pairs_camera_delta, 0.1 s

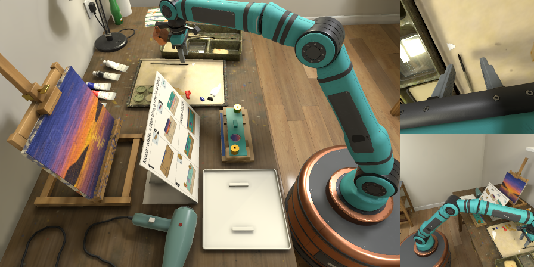R -73 -347 1168, 13 62 77, -18 78 -59, 46. Base. Camera 763, -4 -62 -78

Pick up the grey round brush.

position x=-25 y=-6 z=+22 rotation rx=-2.7 ry=+5.1 rz=-8.1
